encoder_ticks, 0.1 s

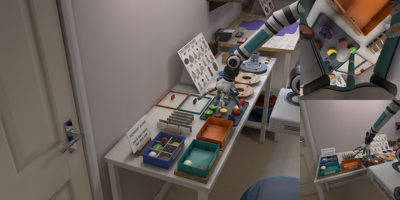R joints -10 -2 141 11 27 9, 436 87 106, 23 13 -96, 96 -17 21, 157, tips 0 -119 127, 112 -36 129, 68 94 130, -10 24 155, -47 -15 147. Torso joints 584. Base. Camera -2 1631 988, 43 -77 -47, -89 -46 -6
1940,2021,3651,2179,2359,2147,157,0,-119,127,112,-36,129,68,94,130,-10,24,155,-47,-15,147,584,0,0,2048

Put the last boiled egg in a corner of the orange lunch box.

1829,2045,3627,2126,2347,2305,157,0,-119,127,112,-36,129,69,94,129,-12,22,155,-45,-13,146,584,0,0,2048
